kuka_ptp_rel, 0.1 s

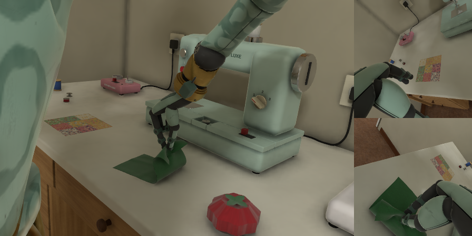R joints 96 39 43 80 -47 -24 -47, 438 -186 67, -8 -13 -99, 54 83 -15, 0, tips 13 32 105, 15 43 105, 5 38 53. L joints 145 -10 12 111 72 9 -58, 449 92 223, 0 0 -100, -100 0 0, 81, tips 13 10 103, 18 -89 104, 3 -89 105. Torso joints 716. Camera -166 -203 319, 95 0 -31, 3 -100 8

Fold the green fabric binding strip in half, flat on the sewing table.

R: PTP_REL {A1 0.16, A2 -3.56, A3 -1.29, A4 -1.81, A5 -0.03, A6 -0.04, A7 2.47}
L: PTP_REL {A1 -0.05, A2 0.07, A3 -0.04, A4 -0.04, A5 -0.05, A6 -0.02, A7 -0.02}
